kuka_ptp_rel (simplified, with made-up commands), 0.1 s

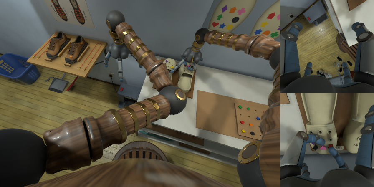R joints 43 84 -113 74 90 -66 5, 783 -346 94, 1 0 -100, 89 47 1, 23, tips 0 -23 163, 143 0 160, 0 19 161, -144 0 159. L joints -63 67 80 110 -70 -107 48, 633 127 258, 0 0 -100, 0 -100 0, 195, tips 0 110 179, 110 0 179, 0 -110 179, -110 0 179. Torso joints 429. Base. Camera 102 0 856, 48 2 -87, 4 -100 0

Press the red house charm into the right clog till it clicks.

R: PTP_REL {A1 1.10, A2 1.06, A3 0.20, A4 1.90, A5 -0.05, A6 -0.49, A7 -1.39}
R: GRIP(36.6)
L: PTP_REL {A1 -0.07, A2 -0.01, A3 0.01, A4 0.17, A5 0.01, A6 -0.03, A7 -0.08}
